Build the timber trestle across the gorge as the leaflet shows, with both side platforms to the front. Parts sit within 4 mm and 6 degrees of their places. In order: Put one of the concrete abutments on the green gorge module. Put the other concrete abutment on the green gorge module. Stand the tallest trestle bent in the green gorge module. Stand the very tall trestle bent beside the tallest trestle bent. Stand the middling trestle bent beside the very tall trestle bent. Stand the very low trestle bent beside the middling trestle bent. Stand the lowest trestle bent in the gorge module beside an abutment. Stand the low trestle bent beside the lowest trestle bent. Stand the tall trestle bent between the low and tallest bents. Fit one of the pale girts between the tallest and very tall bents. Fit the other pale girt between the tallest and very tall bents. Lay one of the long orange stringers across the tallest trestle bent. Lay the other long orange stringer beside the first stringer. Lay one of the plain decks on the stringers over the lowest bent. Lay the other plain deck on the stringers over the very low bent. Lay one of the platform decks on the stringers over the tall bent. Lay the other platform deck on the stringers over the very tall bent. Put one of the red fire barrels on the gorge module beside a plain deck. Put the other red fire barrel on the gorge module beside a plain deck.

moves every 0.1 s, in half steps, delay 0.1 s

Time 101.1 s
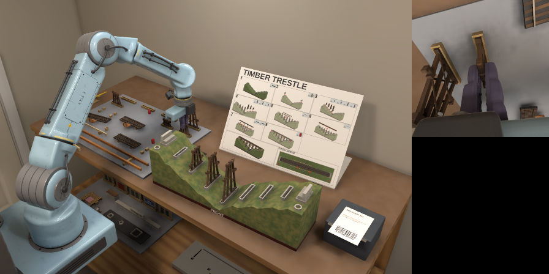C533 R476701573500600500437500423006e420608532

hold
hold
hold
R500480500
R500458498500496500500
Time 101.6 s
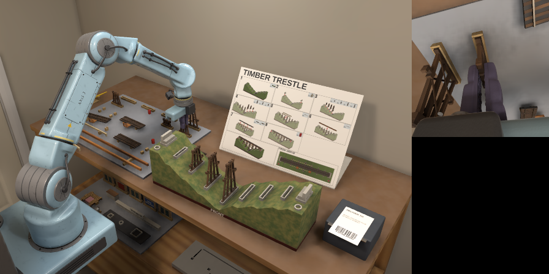C533 R476700573500600499437500422005e419607531

R499434485502480500500
R500422469502462498500
R501418447502450498500
R500424431500444498500
R500432420500442498500
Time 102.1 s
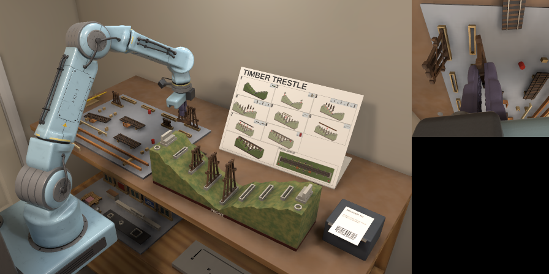C533 R476682565501600502463502407005e418597520

R499436416500442498500
R499440414501442496500
R500442410501442496500
R500446408501442496500
R500452408500442498500
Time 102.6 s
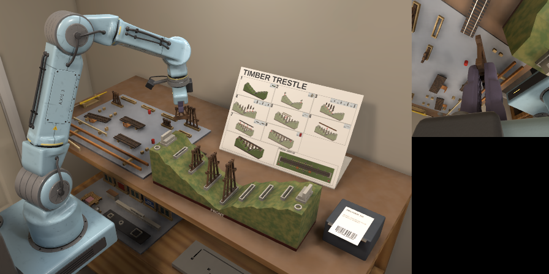C533 R476665541502600504518504402005e414583497

R499462402499440496500
R500476400499442496500
R499500406499444496500
R501526416501446496500
R501554443501454496500
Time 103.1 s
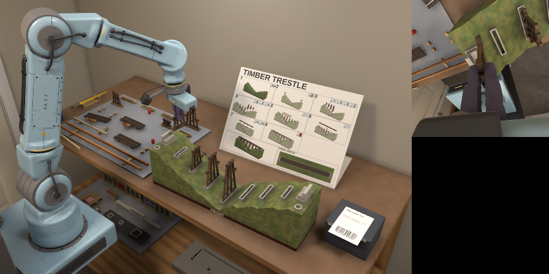C533 R475660515503600506566503425005e408577479

R500568469499464496500
R500558490498480498500
R500538498
R500520500
R500508502500500500500
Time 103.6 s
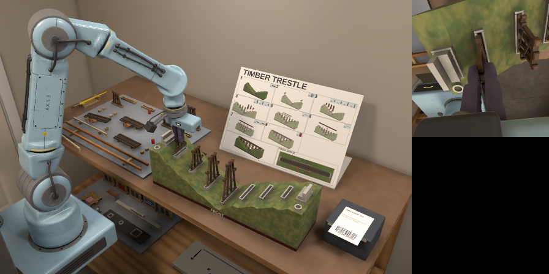C533 R476673509503600507581501441005e411577478

hold
hold
R500504500
R500508498500498500500
R500508498
R500506498
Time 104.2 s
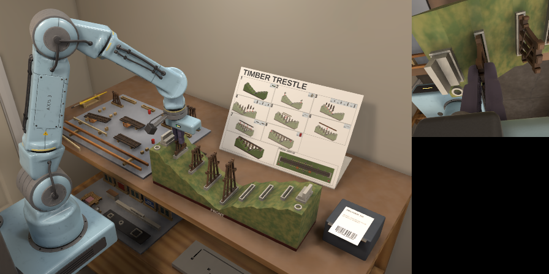C533 R476674509503600507582501442005e412578479

R498502498
R496500497
R498502500493500505500
R502508502488500508500
R502512502490500508500
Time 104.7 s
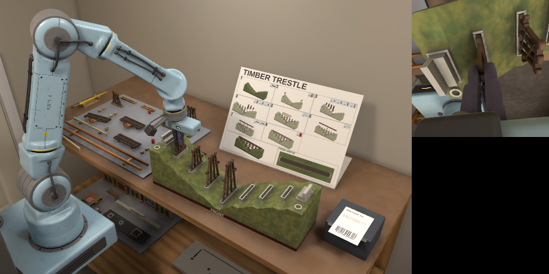C533 R475675508501600503582501442005e413578481

R502510502495500505500
hold
R500504500
hold
hold
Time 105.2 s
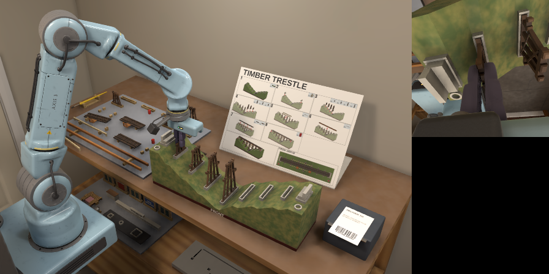C533 R476677509498600500582501442005e415579483

R500502500500500500512
hold
R500502502
hold
hold
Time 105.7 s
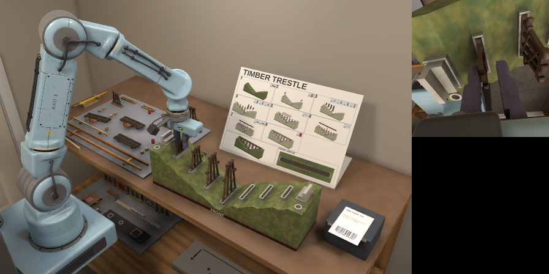C533 R476678509498600500582501442018e415579483

hold
R498498502
R493494503
R495474503
R497454504500502500500
R496452511500510500500
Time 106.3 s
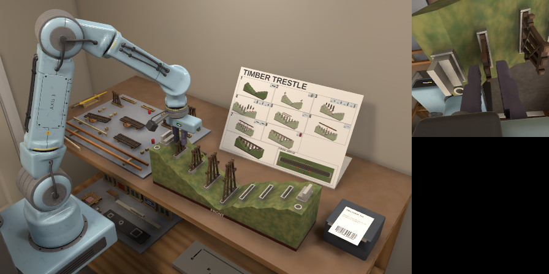C533 R475673510498600500582501442018e413579482

R494462529500518500500
R488482561500532500500
R482496588500548500500
R479508602500554500500
R479516606500556500500
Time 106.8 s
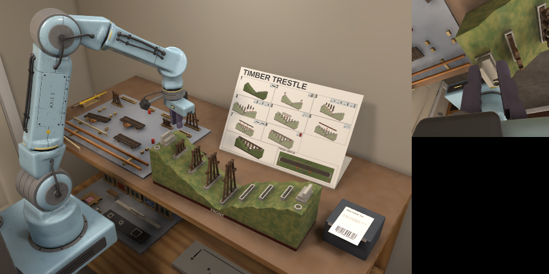C533 R471667525499600500561501421018e411578484

R477524605500558500500
R477532603500558500500
R480538600500558500500e500532580
R481544596502558500500
R479548596502556500500
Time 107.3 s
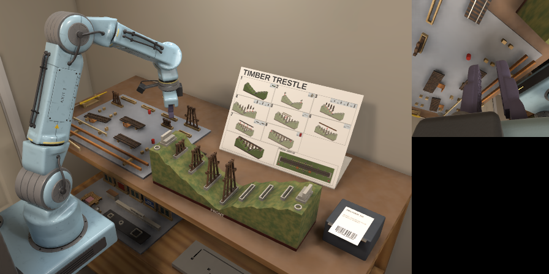C533 R466675553499600500511500401018e412585503

R481550594500556500500
R481552592500556500500
R480554590500558500500
R483552586502554500500
R485548576502548500500
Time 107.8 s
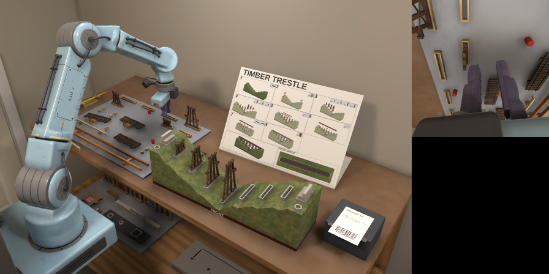C533 R460689578500600499458499409018e410598525

R489536555500536500500
R493522533500522500500
R497510516502512498500
hold
R500500500500500500500
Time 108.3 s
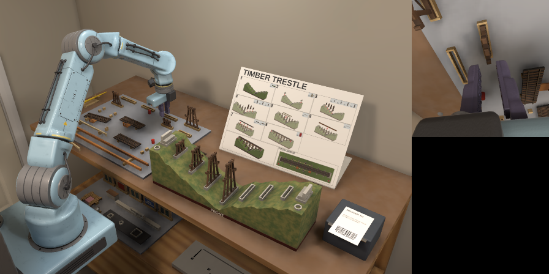C533 R457696590501600500437500422018e408608536

hold
hold
R504510493
R507518487
R506522489
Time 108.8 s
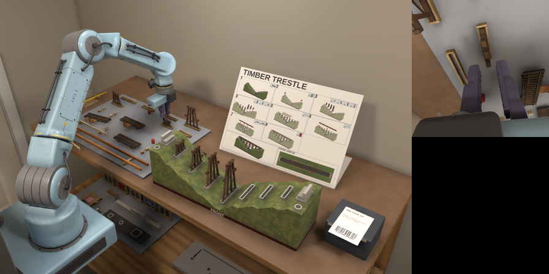C533 R458698588500600500437500422018e408608536

R503524495
R500526498
R498522498
R498514498
R498508498
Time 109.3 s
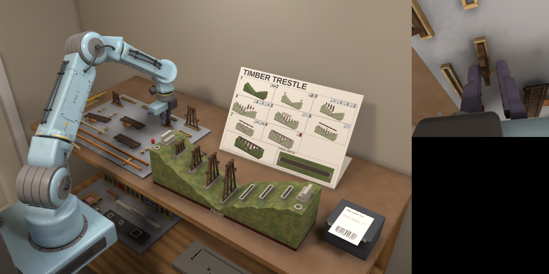C533 R459704587500600500437500422018e409610538

hold
R498500500
R498500500500500500482
hold
hold
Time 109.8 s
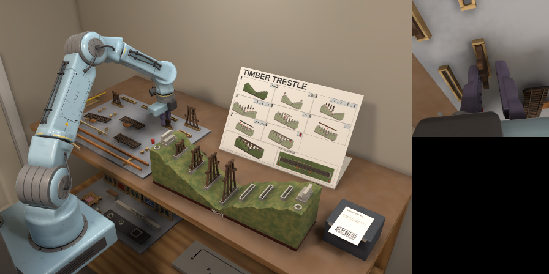C533 R458705587500600500437500422008e409610538

hold
hold
hold
hold
hold
R500480500
